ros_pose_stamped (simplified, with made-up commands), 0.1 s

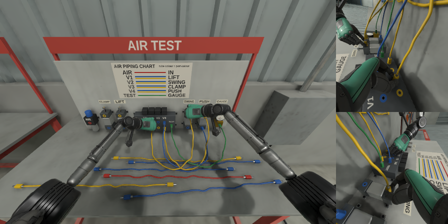R 669 -132 1009, 79 -2 -61, 2 100 -1, 4, tips 25 34 124, 16 59 125, 7 45 62, -10 43 55, -22 42 51. L 667 101 913, 71 -1 -70, 1 100 -1, 1, tips 20 -35 124, 16 -57 125, 7 -45 63, -10 -43 56, -22 -42 51. Base. Head 0 30. Camera 111 0 1395, 84 0 -54, 0 -100 0
right_pose: {position: {x: 0.6687, y: -0.1320, z: 1.0088}, orientation: {x: 0.005, y: 0.898, z: -0.010, w: 0.439}}
right_gripper: {position: 0.0037}
right_thumb: {thumb_x: 0.0255, thumb_y: 0.0335, thumb_z: 0.1242}
right_index: {index_x: 0.0159, index_y: 0.0592, index_z: 0.1252}
right_middle: {middle_x: 0.0069, middle_y: 0.0452, middle_z: 0.0624}
right_ring: {ring_x: -0.0104, ring_y: 0.0433, ring_z: 0.0555}
right_little: {little_x: -0.0220, little_y: 0.0419, little_z: 0.0510}
left_pose: {position: {x: 0.6668, y: 0.1012, z: 0.9128}, orientation: {x: 0.001, y: 0.922, z: -0.004, w: 0.386}}
left_gripper: {position: 0.0013}
left_thumb: {thumb_x: 0.0199, thumb_y: -0.0348, thumb_z: 0.1236}
left_index: {index_x: 0.0160, index_y: -0.0569, index_z: 0.1250}
left_middle: {middle_x: 0.0067, middle_y: -0.0453, middle_z: 0.0628}
left_ring: {ring_x: -0.0100, ring_y: -0.0427, ring_z: 0.0558}
left_little: {little_x: -0.0218, little_y: -0.0418, little_z: 0.0506}
base: {forward: 0.0000, left: 0.0000, turn_left: 0.000}
head: {pan: -0.002, tilt: 0.520}

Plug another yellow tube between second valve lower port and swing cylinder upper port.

right_pose: {position: {x: 0.6636, y: -0.1328, z: 1.0043}, orientation: {x: 0.001, y: 0.902, z: -0.008, w: 0.431}}
right_gripper: {position: 0.0055}
right_thumb: {thumb_x: 0.0253, thumb_y: 0.0327, thumb_z: 0.1242}
right_index: {index_x: 0.0149, index_y: 0.0612, index_z: 0.1252}
right_middle: {middle_x: 0.0069, middle_y: 0.0453, middle_z: 0.0624}
right_ring: {ring_x: -0.0106, ring_y: 0.0436, ring_z: 0.0552}
right_little: {little_x: -0.0214, little_y: 0.0411, little_z: 0.0512}
left_pose: {position: {x: 0.6767, y: 0.1035, z: 0.9101}, orientation: {x: -0.002, y: 0.921, z: -0.002, w: 0.389}}
left_gripper: {position: 0.0000}
left_thumb: {thumb_x: 0.0186, thumb_y: -0.0645, thumb_z: 0.1106}
left_index: {index_x: 0.0224, index_y: -0.0274, index_z: 0.1100}
left_ring: {ring_x: -0.0101, ring_y: -0.0430, ring_z: 0.0558}
left_little: {little_x: -0.0215, little_y: -0.0418, little_z: 0.0505}
base: {forward: -0.0001, left: 0.0000, turn_left: 0.000}
head: {pan: 0.001, tilt: 0.518}
